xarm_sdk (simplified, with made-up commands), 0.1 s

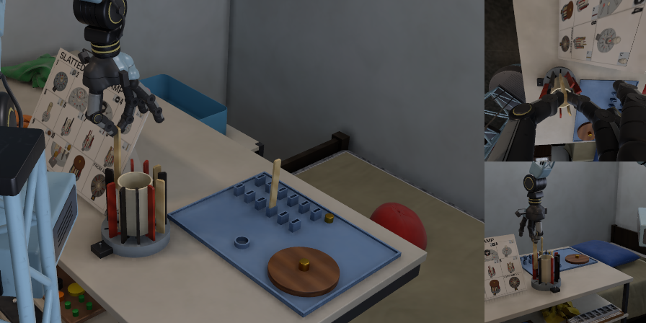R 663 -79 268, 5 -7 -100, 71 -70 9, 0, tips 0 -13 175, 30 95 176, 0 11 178, -30 95 177. Base. Camera -799 -397 1053, 86 2 -51, 5 -100 5
arm.set_servo_cartesian([663.0, -79.2, 268.5, 174.9, 0.8, 45.3])
arm.set_gripper_position(0)
arm.move_thumb(0.0, -12.7, 175.3)
arm.move_index(30.3, 95.0, 176.1)
arm.move_middle(0.0, 10.5, 177.8)
arm.move_ring(-30.3, 94.7, 176.6)
base.move(0.0, 0.0, 0.0)

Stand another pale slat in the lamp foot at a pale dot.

arm.set_servo_cartesian([663.0, -79.2, 223.8, 174.7, 0.7, 45.4])
arm.move_thumb(0.0, -0.2, 169.3)
arm.move_index(30.3, 95.6, 175.6)
arm.move_middle(0.0, -11.2, 167.0)
arm.move_ring(-30.3, 95.3, 176.0)
